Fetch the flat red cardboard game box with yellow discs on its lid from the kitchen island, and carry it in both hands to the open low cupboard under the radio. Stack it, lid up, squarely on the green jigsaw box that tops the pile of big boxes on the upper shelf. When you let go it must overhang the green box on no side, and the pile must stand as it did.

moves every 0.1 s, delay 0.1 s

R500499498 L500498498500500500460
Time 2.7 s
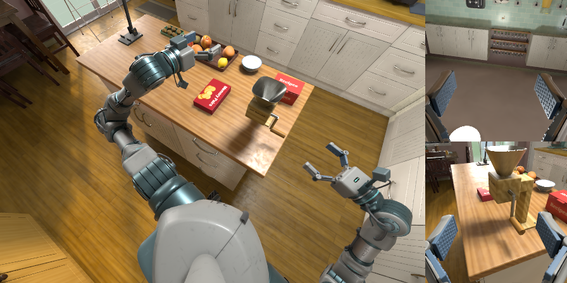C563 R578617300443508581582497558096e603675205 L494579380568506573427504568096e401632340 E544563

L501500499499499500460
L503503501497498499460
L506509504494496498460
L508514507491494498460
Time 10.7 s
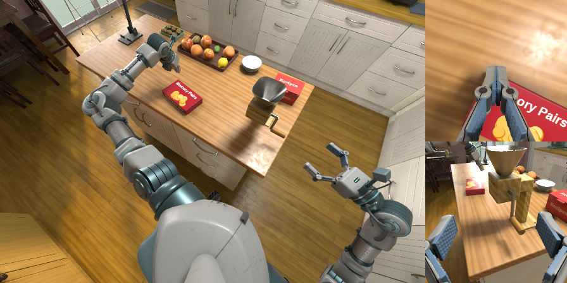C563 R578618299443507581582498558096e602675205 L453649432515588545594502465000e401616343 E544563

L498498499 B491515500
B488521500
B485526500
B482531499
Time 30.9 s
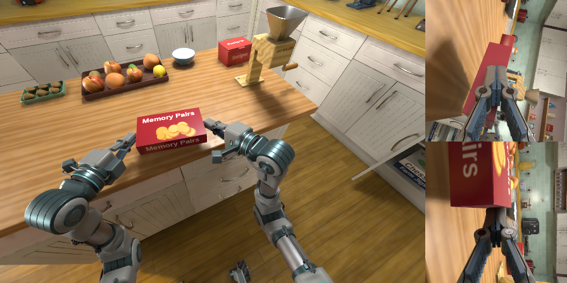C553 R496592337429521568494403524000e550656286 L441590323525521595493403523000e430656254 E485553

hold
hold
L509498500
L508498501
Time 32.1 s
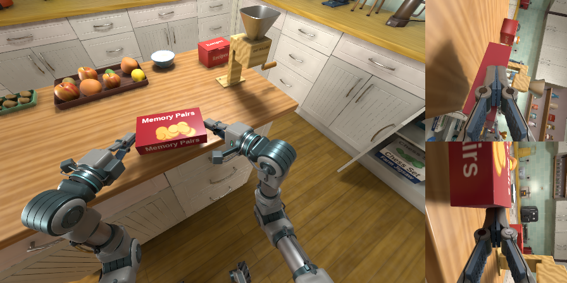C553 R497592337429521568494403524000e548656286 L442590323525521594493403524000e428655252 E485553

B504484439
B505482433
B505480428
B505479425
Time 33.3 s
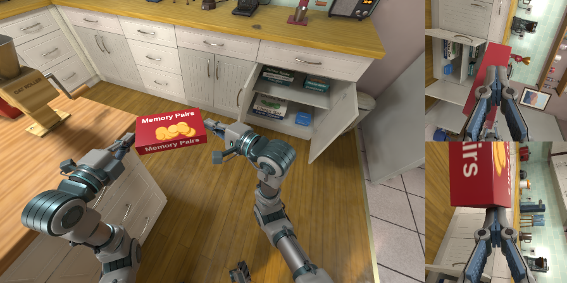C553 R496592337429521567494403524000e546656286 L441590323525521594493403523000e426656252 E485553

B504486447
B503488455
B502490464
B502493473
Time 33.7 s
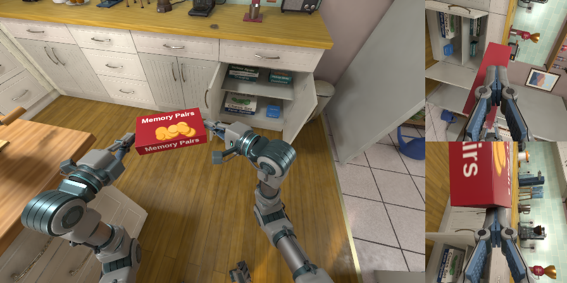C553 R496592337429521567494403524000e549656286 L441590323525521594494403524000e429656254 E485553

B501496483
B501498492
B505498495
B513495491
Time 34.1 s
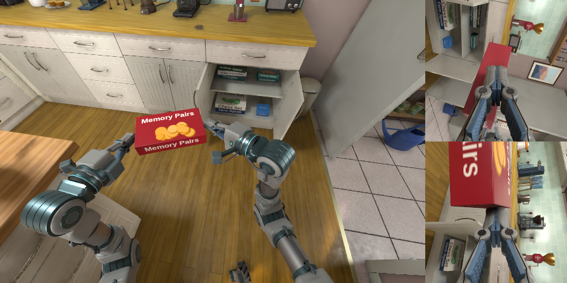C553 R496591337429521568494403523000e550656286 L441590323525521595493403523000e429656254 E485553

B524491483
B534487475
B543484468
B549481463
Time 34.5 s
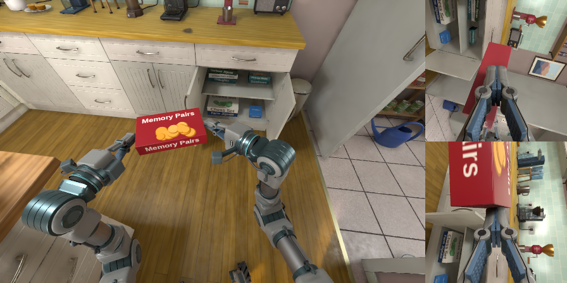C553 R497592338429521568494403524000e552656287 L442590323525521594493403523000e431656255 E485553

B554479459
B558477455
B561476453
B561476453
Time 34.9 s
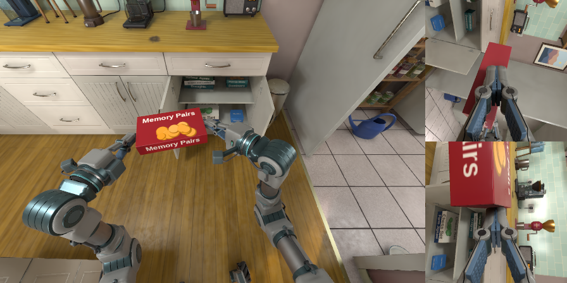C553 R497592337429521568494403524000e549656283 L442590323525521594493403524000e429655249 E485553

B559477455
B556478457
B551480461
B545483466
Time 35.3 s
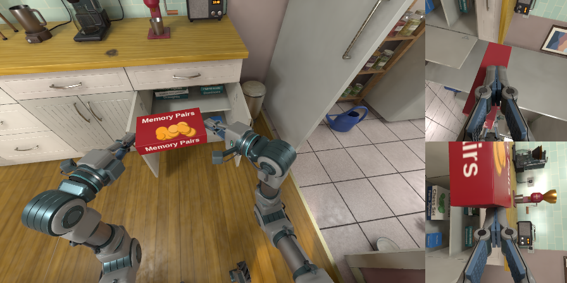C553 R496592337429521567494403524000e550656286 L441590323525521594493403524000e430655254 E485553

B537486472
B528490478
B517494486
B507497494
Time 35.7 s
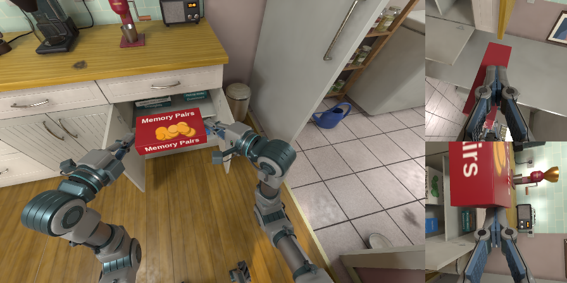C553 R496592337429521567495403524000e549656285 L441590322525522594494403524000e428655253 E485553

hold
hold
hold
hold
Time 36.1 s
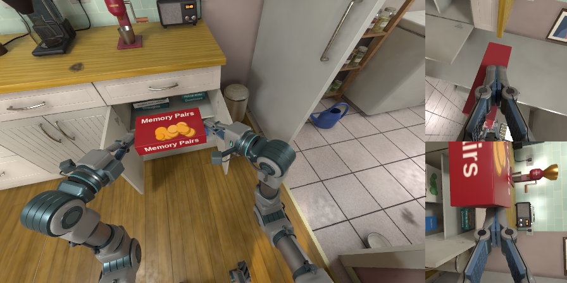C553 R496592337429521568494403524000e550656286 L441590323525521594493403523000e429656254 E485553

hold
hold
hold
R491503497 L507504502
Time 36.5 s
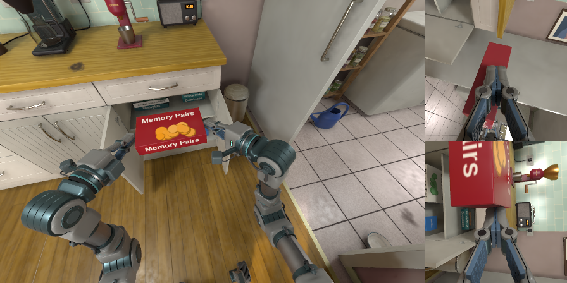C553 R496592337429521568494403524000e550656286 L441590323525521594493403523000e429656254 E485553

R489511498 L506512503500502500500
R486524500 L503524505
R484534502501497501500e500529478 L500534506
R482542503501496501500e499533473 L498543508501502500500
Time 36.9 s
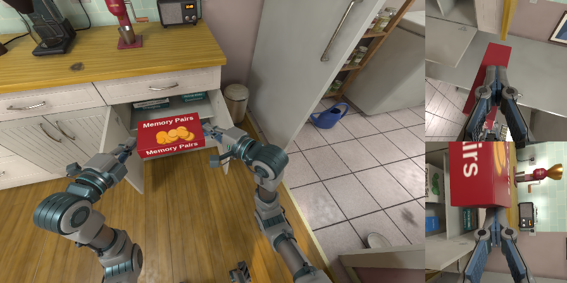C553 R493605339429520567494403523000e551664281 L438603325524521595494403524000e430664249 E485553

R480547504e501533470 L497548509
R480550504500497501500e503530470 L497550509500502500500
R480550504e503527470 L496550509500502500500
R480550504500497501500e503523472 L496550509
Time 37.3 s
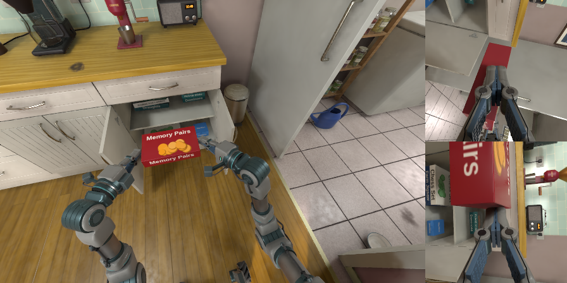C553 R488627343428520566494403523000e554677268 L433625329524522595494403523000e432678235 E485553

R479549504500497502500e502519474 L496550509501501501500
R479550504e501516476 L495550509
R478550504501497501500e499513479 L495550510500500500500
R476549505 L493550510500499500500
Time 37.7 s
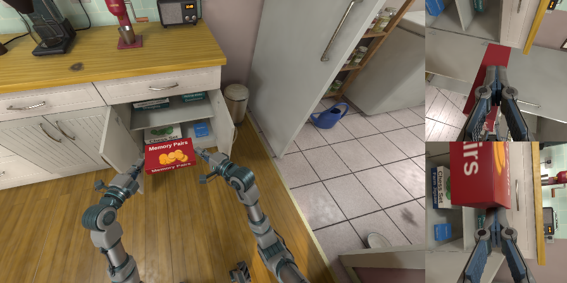C553 R482650347427519565495403523000e555685257 L427648333521522595495403523000e434686223 E485553

R475548505501499501500 L492549511501497501500
R472546506502500501500 L490547512502496502500
R470545507502500501500 L488546512502494502500
R466543507502501501500e481499496 L485544513502492502500
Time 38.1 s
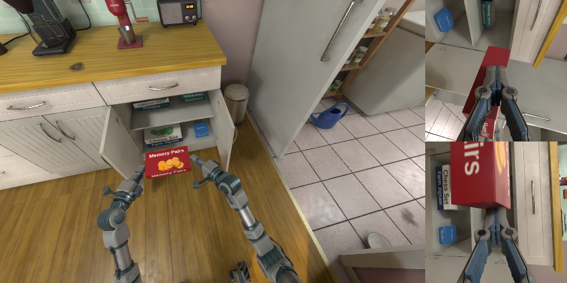C553 R473671351429517568495402520000e554688252 L418669338509520598496402520000e436690215 E485553

R464541508502502501500e476496499 L483542514502490502500
R465536507503502501500e476493503 L483537514502489502500
R468529505503501501500 L487531512502491502500
R475520503502500500500 L493521509502494502500
